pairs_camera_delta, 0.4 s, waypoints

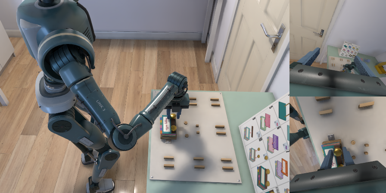R 125 84 1093, 1 68 74, 100 -3 1, 31. L 15 -543 991, 87 49 1, -28 50 -82, 110. Base. Camera 915, -1 -68 -73

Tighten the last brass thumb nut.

R: position x=+0 y=-1 z=-1 rotation rx=-0.2 ry=-32.3 rz=-35.3 | L: position x=+0 y=+0 z=+0 | base forward=+0 left=+0 turn_left=+0.0
